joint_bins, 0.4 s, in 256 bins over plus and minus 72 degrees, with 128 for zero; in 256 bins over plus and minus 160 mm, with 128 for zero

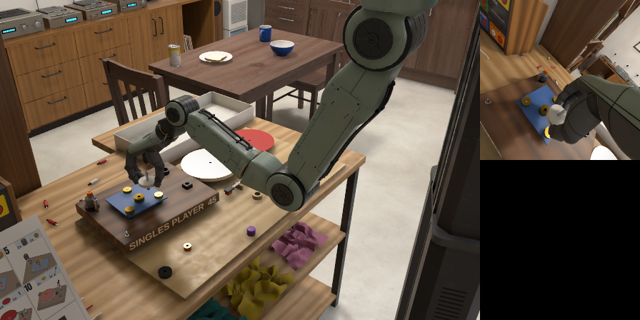R joints 16 17 96 6 -77 -10, 668 -126 140, 0 0 -100, 100 -10 0, 43, tips 20 24 149, 31 87 150, 8 86 150, -13 52 68. Torso joints 734. Base. Camera 56 831 869, 28 -81 -52, -94 -33 0

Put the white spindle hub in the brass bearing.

123 132 123 125 129 132 64 128 128 128 128 128 128 128 128 128 128 128 128 128 128 128 128
